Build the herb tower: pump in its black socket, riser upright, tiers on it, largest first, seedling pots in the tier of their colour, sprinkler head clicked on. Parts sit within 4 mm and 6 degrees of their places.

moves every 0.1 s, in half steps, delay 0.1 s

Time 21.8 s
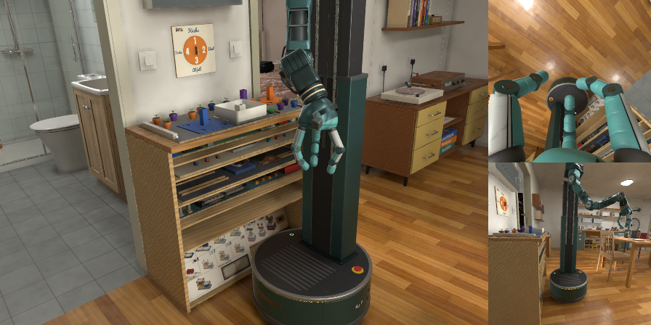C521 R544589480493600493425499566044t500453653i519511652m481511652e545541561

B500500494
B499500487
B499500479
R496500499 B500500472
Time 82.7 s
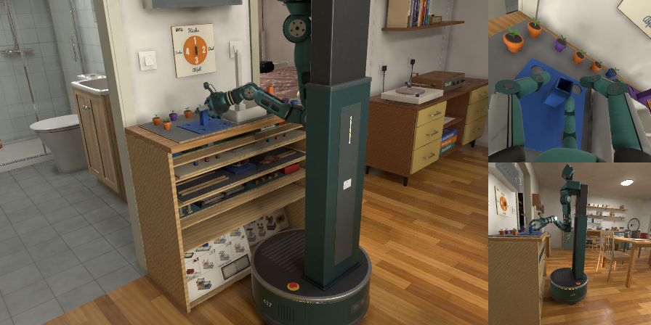C521 R460600675439540569575500566049t500456653i524514653m477514653e569601640

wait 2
R500500500
hold
Rt500511500i494496500m507496500
Rt500512500i495497501m505497501
Rt500512500i495497501m505497501
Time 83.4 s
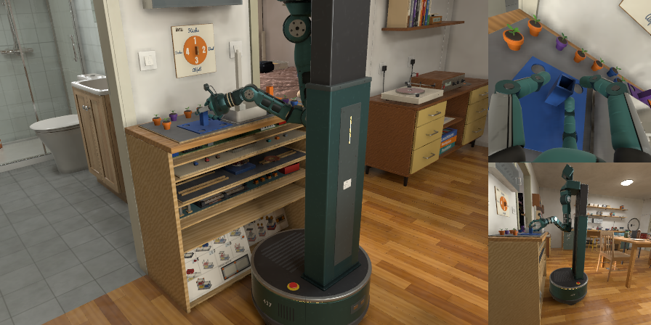C521 R460600675439540568575500566047t500458653i523513653m478513653e569601639

Rt500509500i494497501m506496500
Ri493496500m507496499
Rt500508499i492496498m508495498
Rt500511498i491495497m509495497
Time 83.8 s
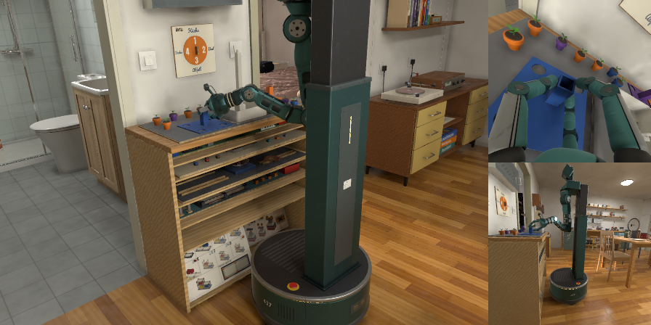C521 R460600675439540568575500566029t500469653i516510655m484509654e569601639

Rt500514496
Rt500516495m506496498
Rt500518493i494496498m505496498
Rt500519493i495496498m505496498
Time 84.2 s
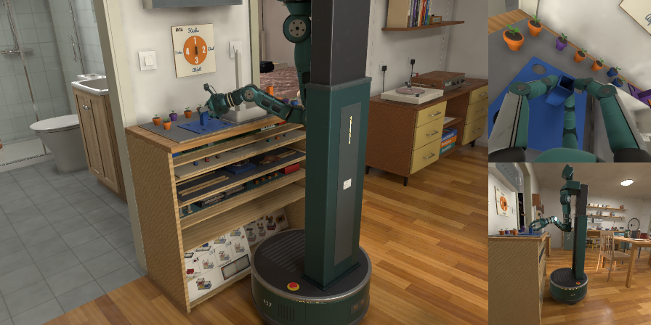C521 R460600675439540568575500566027t500470654i515509654m485509655e569601639

hold
hold
R500486500
R500472500
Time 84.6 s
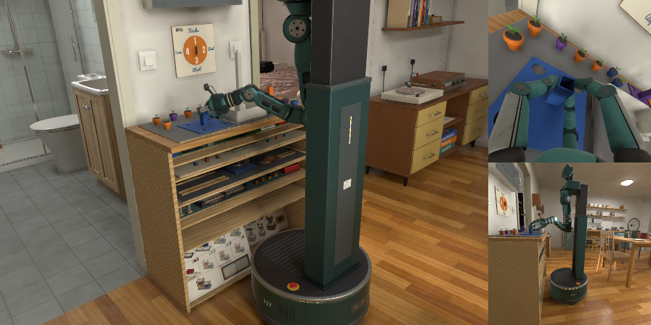C521 R460600675439540568575500566027t500471654i515509655m485509655e569601640

R497454500502502501500
R494444500503504500500
R489428504506508502500
R484412510509516505500
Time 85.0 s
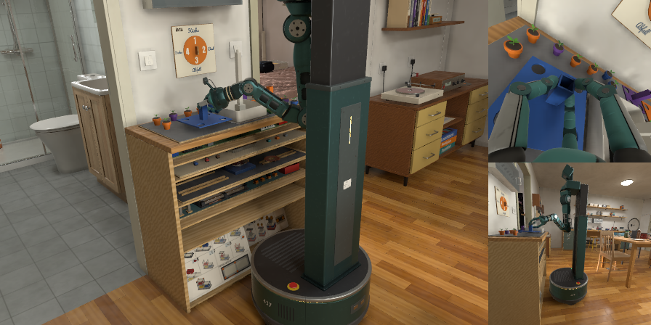C521 R459591675441539570576499565027t500471654i515509655m484509655e561602641

R483398517515526508500
R487392521516532509500
R498392527513538509500
R506392532512542508500
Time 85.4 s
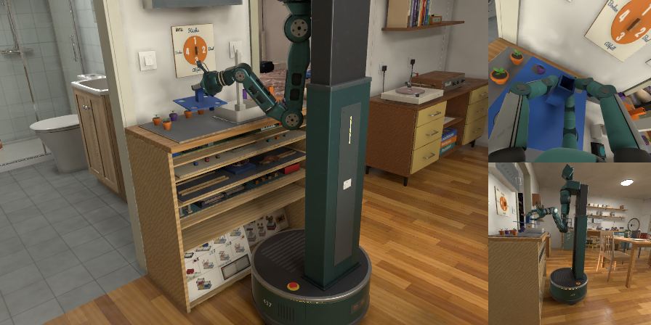C521 R457570680453529583587498550027t500471654i515509655m484509655e540601641

R514392536513544506500
R517394536513544503500
R518392534511544502500
R519390536509546502500
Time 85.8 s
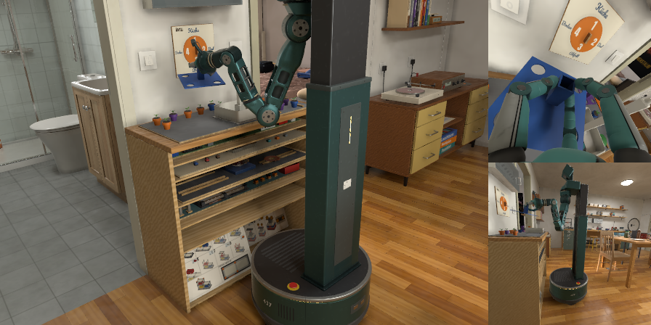C521 R460547687480520596598498521027t500471654i516509655m484509655e515593638

R526394534504548501500
R536400534500550500500
R552414532495552503500
R564430530489554506500
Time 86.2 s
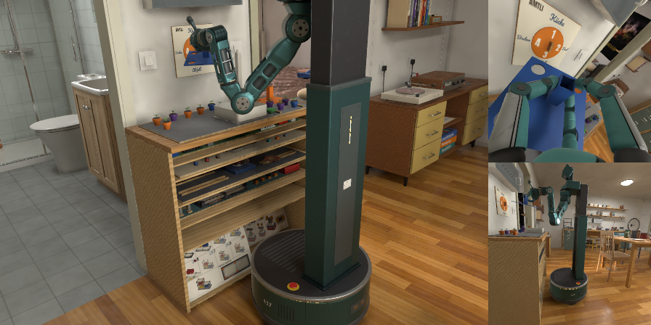C521 R466528694510518598600499491027t500471654i516509655m484509655e497581637

R575446526485556508500
R580460525484558510500
R579470522484558510500
R575480521484554510500
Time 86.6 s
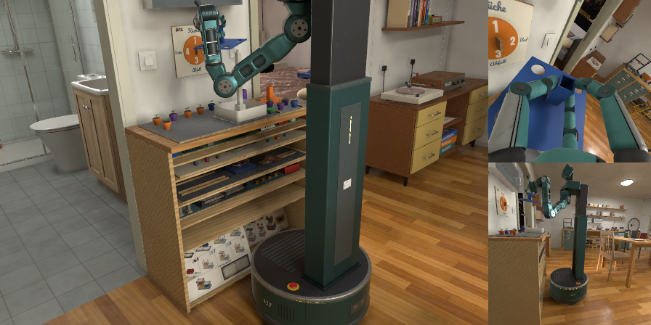C521 R484516699549531581585501448027t500471654i516509655m484509655e482562644

R564500519488546508500
R549520514491536508500
R529534507496522505500
R510536501
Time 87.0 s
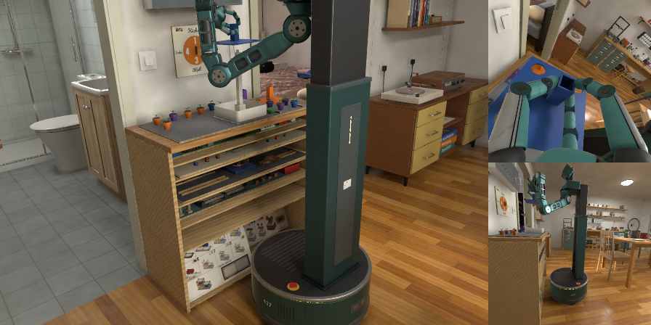C521 R497518702569541560566499425027t500471654i516509655m484509655e481560653

R501524498
R498508499
hold
hold
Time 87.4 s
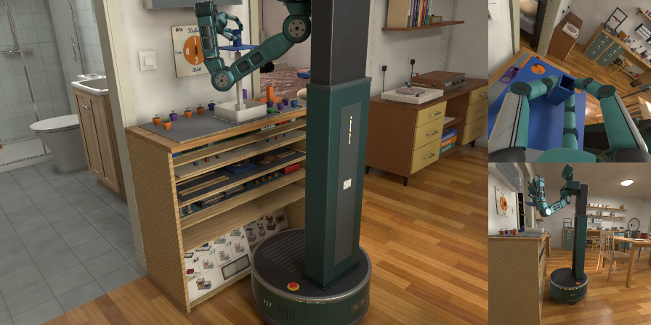C521 R497522702570541559564500423027t500471654i516509655m484509655e483563652

hold
R500502500
R501506498498502499500
R501510498500504497500
R500512500
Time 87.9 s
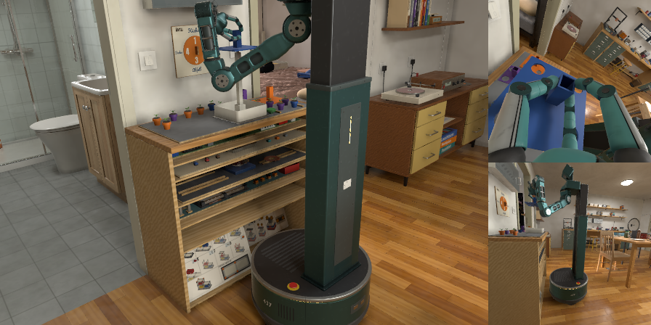C521 R497523702571540558563499423027t500471654i516509655m484509655e483564653

R500512500
R500512500
R501512498
R500512500
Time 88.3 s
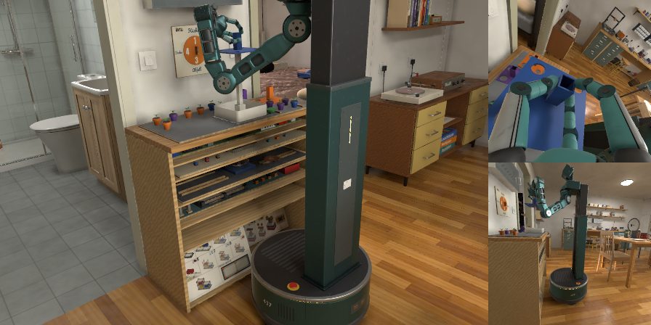C521 R497526702572540557563499422027t500471654i516509655m484509655e485566652

R500510500
R500510500
R500512500
R500512500
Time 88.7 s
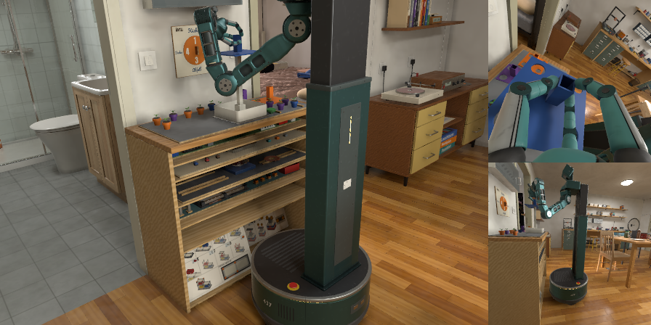C521 R497528702572540557563499422027t500471654i516509655m484509655e487568652

hold
hold
hold
R500512500
R500526500
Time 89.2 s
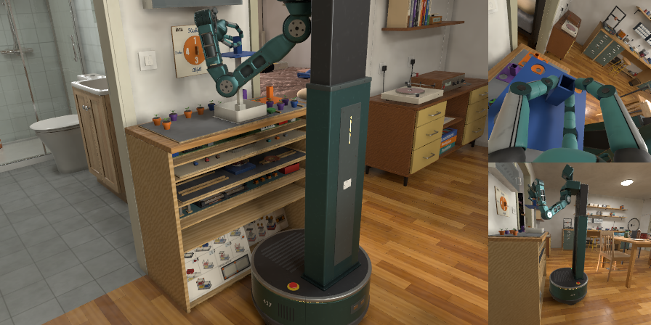C521 R497529702571540557563499422027t500471654i516509655m484509655e487569652

R500538500
R500548500
R500558500
R499566502
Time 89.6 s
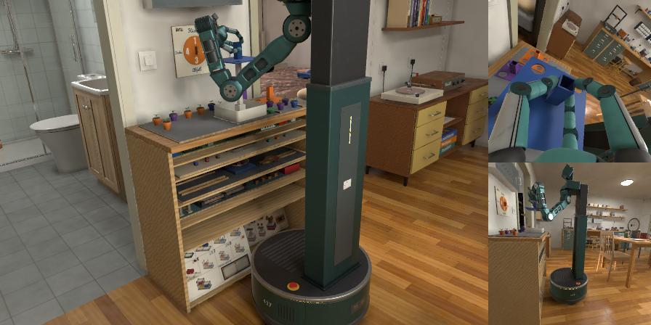C521 R497536702572540558563499422027t500471654i516509655m484509655e492574651

R499572502
R499576502
R499580502
R499582502
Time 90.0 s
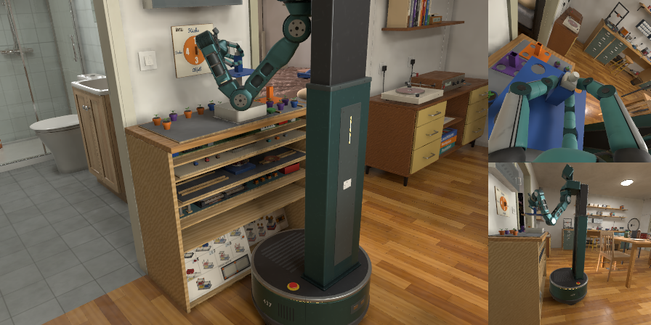C521 R497553702572540557563499422027t500471654i516509655m484509655e504586649

R500582500
R500578500
R499574502
R499570502
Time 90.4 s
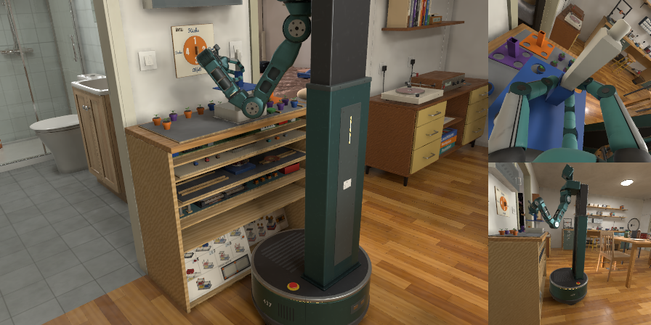C521 R497570702572540557563499422027t500471654i516509655m484509655e515593648

R500562500
R500554500
R500542500
R500532500
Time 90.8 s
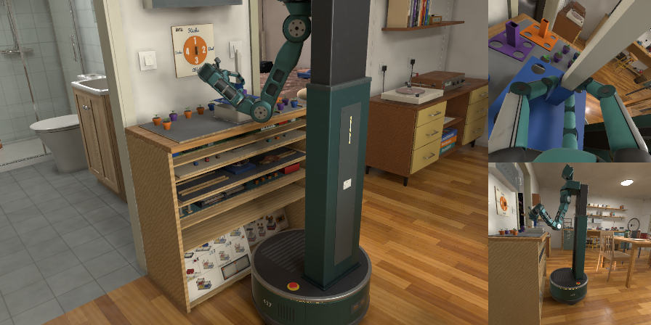C521 R497581703572540557563499422027t500471654i516509655m484509655e520595647

R500516500
R500506500
hold
hold
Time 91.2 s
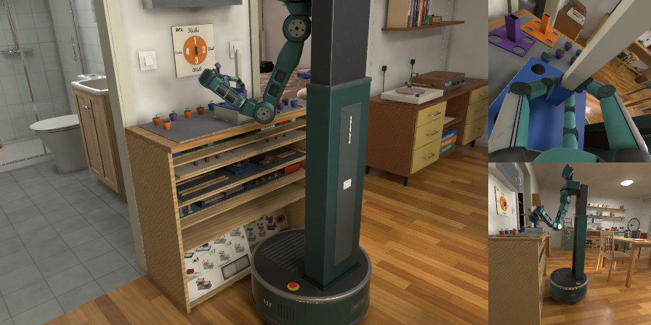C521 R497585703572540558563499422027t500471654i516509655m485509655e523596647

Rt500489499i506503500m495503499
Rt500491499i505503499
Rt500491498i505503499
Rt500487499i505503500m493504500
Rt500492500i503502500m495503500
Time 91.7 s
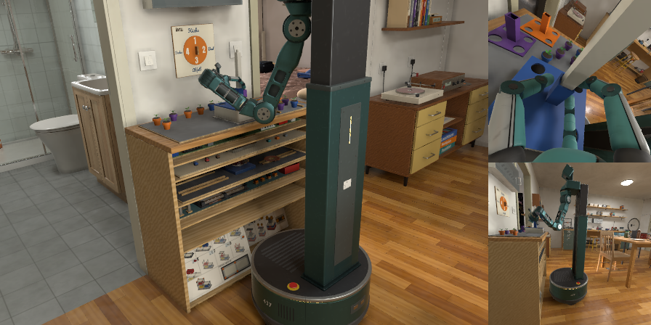C521 R497586703572540557563499422042t500459652i521512654m479512654e523596647

Rt500497500i502501499m497502499
Rt500502501
Ri501501499
hold
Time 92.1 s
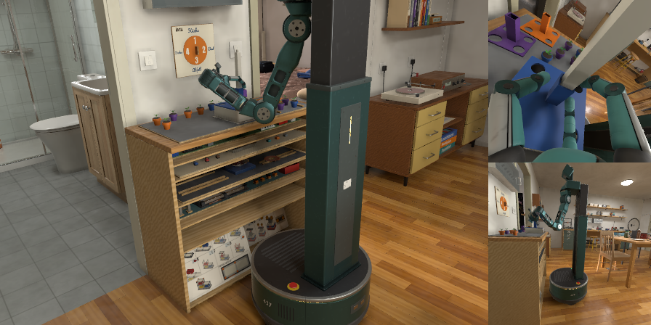C521 R497586703572540557563499422048t500457653i523513653m476514653e523596647

Rt500501500
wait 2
R487500491t500503500i511506500m489506500
R476500482t500501500i513508500m487508500
R469500475
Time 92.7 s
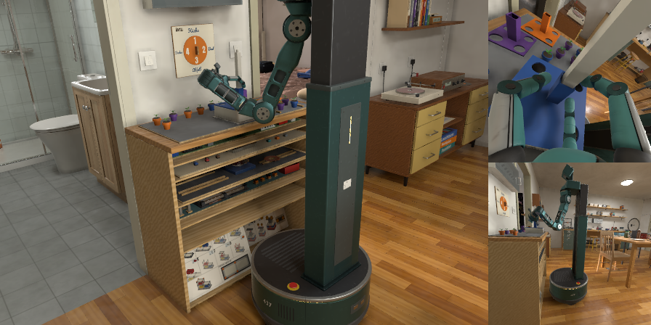C521 R494586701572540557563499422058t500459653i531518653m469518653e521596646

R467496477
R457486486499498507500i502501499
R445472502498494511500
R441454531496492520500t500499500
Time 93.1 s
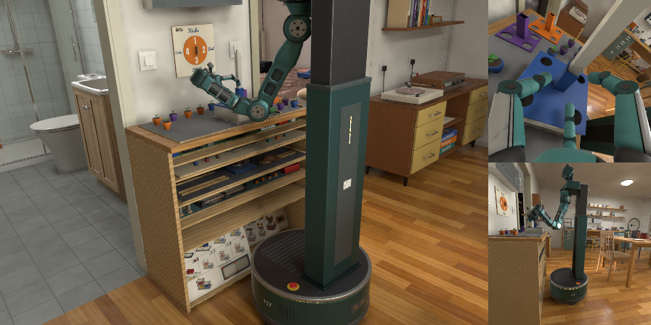C521 R487584698570542558564500423067t500458653i536521653m463521653e516594645

R447440560495490527500
R473430583495492536500
R499430595495494539500
R523430598498494541500
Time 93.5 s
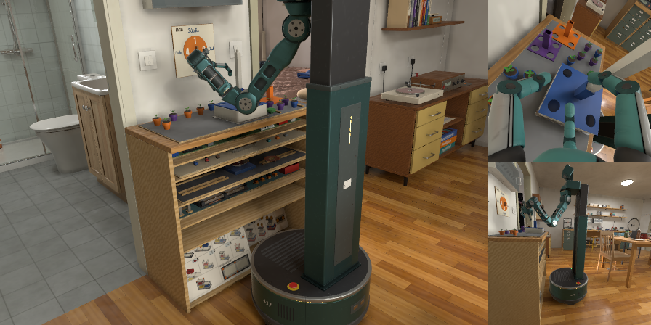C521 R478570713554559560567513427068t500458653i536521652m463521653e504585654

R540434594500494543500
R555438586503494542500
R565444578506494542500
R578464571505494539500
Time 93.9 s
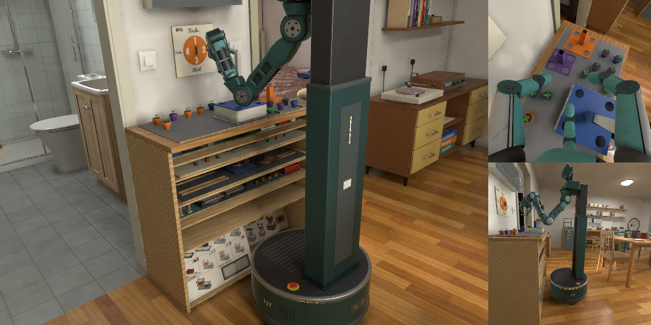C521 R486559730534571562563531429068t500458653i536521652m463521653e504582665

R591484564502492534500
R598516549497492524500
R597544532492492515500
R589570514489492504500
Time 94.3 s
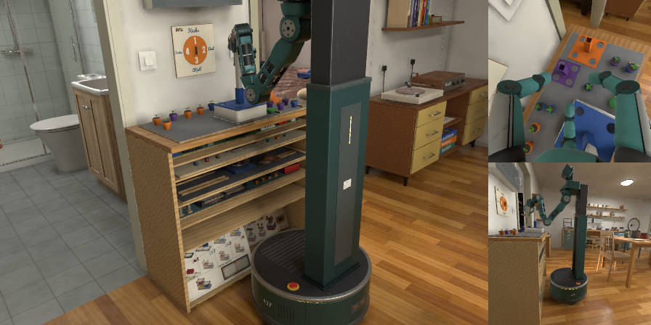C521 R507560742514577562559544432068t500458653i536521652m463521653e522586680

R577586501488494495500
R563590492488494489500
R550586488489494488500
R539572489491496489500
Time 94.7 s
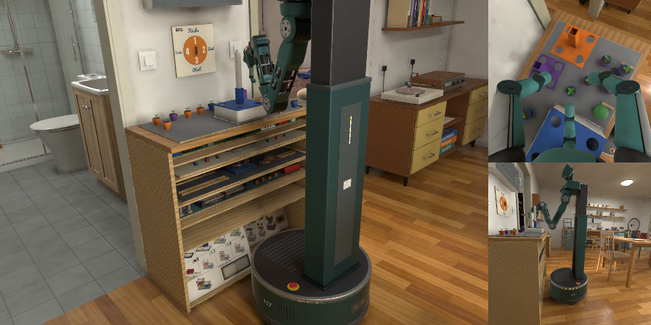C521 R521577741515581557564536432068t500458653i536521652m463521653e538596671

R529556491492498491500
R515530495
hold
R500500500
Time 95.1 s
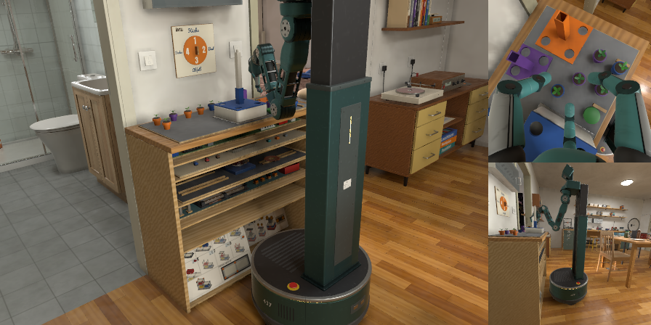C521 R525585740518582554566531431068t500458653i536521652m463521653e542599665

hold
hold
R500492500e500492500
R500478500e500480500
R500464500e500464500
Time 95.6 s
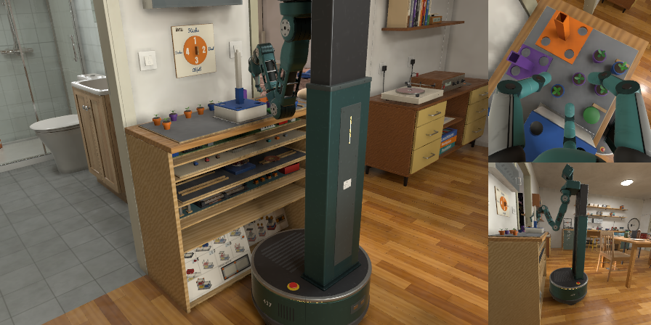C521 R525583740518582554566531431068t500458653i536521652m463521653e542597665

R501452498e499456504
R501446498e496452510
R500450500e496454507
R499454502e499456504
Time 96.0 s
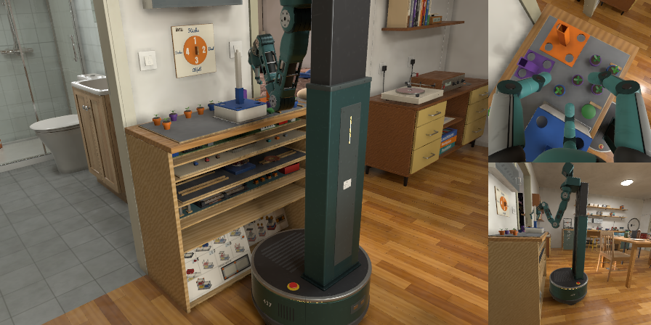C521 R525574740518582554566531431068t500458653i536521652m463521653e542590666

R500458500e500456500
R500458500e501456498
R500458500e501456498
R500456500e500456500
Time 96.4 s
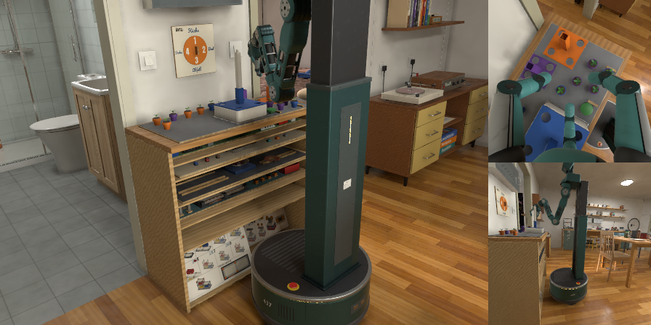C521 R525564740518582554566531431068t500458653i536521652m463521653e542578667

R500456500e500456500
R500460500e503458497
R500470500e508462488
Re506478490
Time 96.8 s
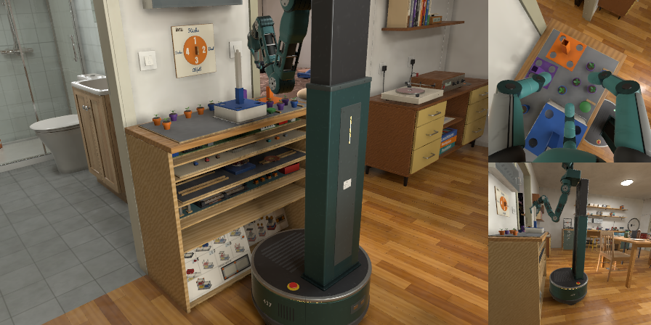C521 R525555740518582554566531431068t500458653i536521652m463521653e542570666

hold
hold
hold
hold
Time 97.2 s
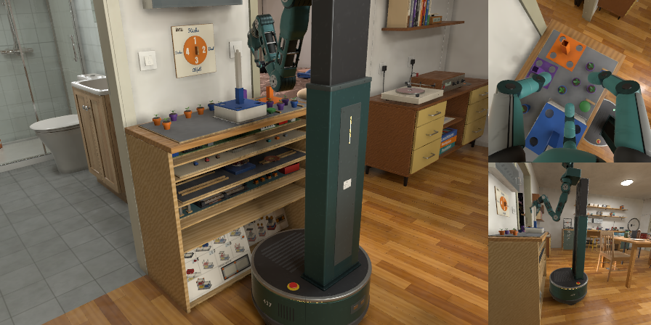C521 R525555740518582554566531431068t500458653i536521652m463521653e542569665

R513508501494496500500
R529520504489492498500
R546534508481486497500
R556544512476482497500
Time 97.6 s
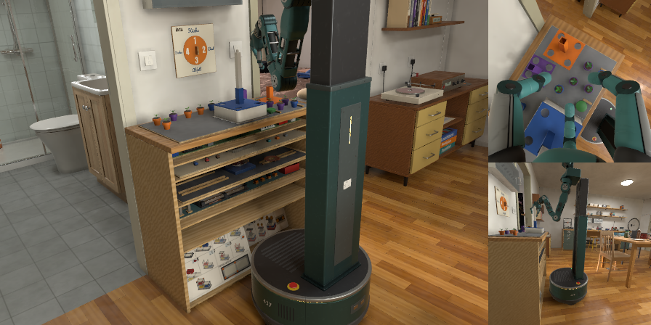C521 R528558740517585550569526432068t500458653i536521652m463521653e544569666

R570554511470480498500
R579560510467476498500
R586564509467472501500
R587566507469470505500
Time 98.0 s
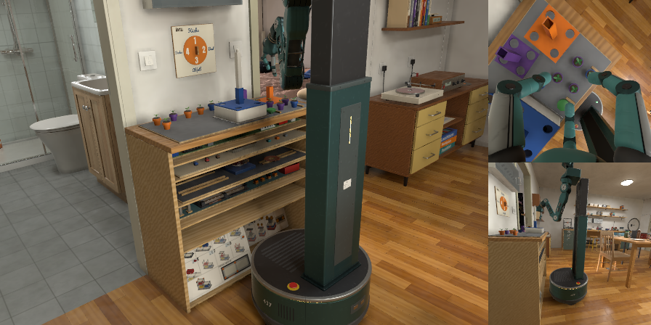C521 R545572742510595531581510442068t500458653i536521652m463521653e554568670

R585566506472470507500
R580566503475472507500
R562564502482478508500
R541562499488486508500
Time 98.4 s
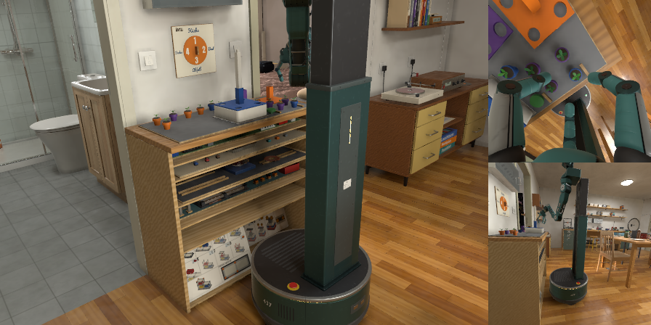C521 R561586743500599515590506457068t500458653i536521652m463521653e563566673

R520554499495492503500
R506544500
R500524500
R498508499
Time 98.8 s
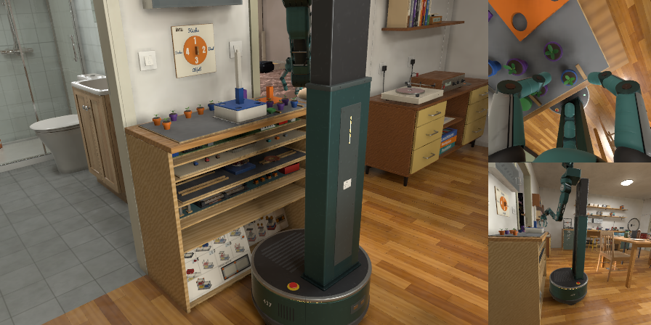C521 R564595742498599512592507461068t500458653i536521652m463521653e564567672

hold
hold
hold
R499518502t500506499i496498500m505497499
R499538502
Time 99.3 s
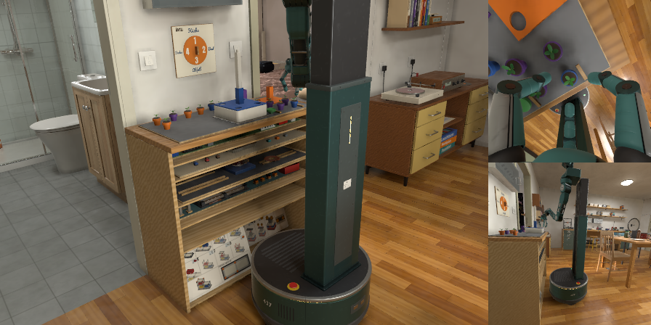C521 R564595742499599513592506460068t500458653i536521652m463521653e563567671

R498548499t500505500m505497500
R498544499t500504500i496498500m504498500
R498536499t500504500i496498500m504498500
R500528500t500505500i496498500m504497500
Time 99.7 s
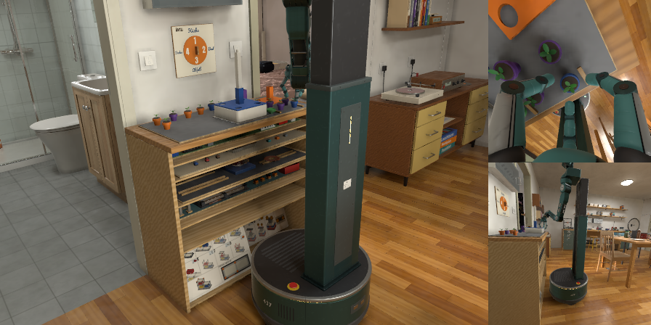C521 R563604742499599512592506460055t500465652i532518652m469518653e562568668

R500520500500500500500t500504500i496498500m504497500
R500512500t500504500i496498500m504498500
Rt500504500i496498500m504498500
R500502500t500504500i496498500m504498500
